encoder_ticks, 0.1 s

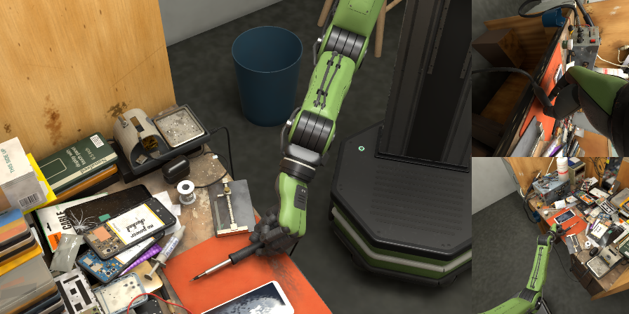R joints 21 13 84 -49 -50, 652 -324 20, 39 -65 -65, 83 55 -6, 4, tips 15 34 124, 15 63 125, 6 44 66, -10 40 59. Torso joints 638. Camera 1237 -159 991, -61 -20 -77, -26 96 -5
2282,2200,2999,1488,1476,4,15,34,124,15,63,125,6,44,66,-10,40,59,638

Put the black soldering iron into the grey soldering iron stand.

2282,2199,2999,1488,1476,0,16,42,122,16,55,123,6,44,64,-10,41,57,638
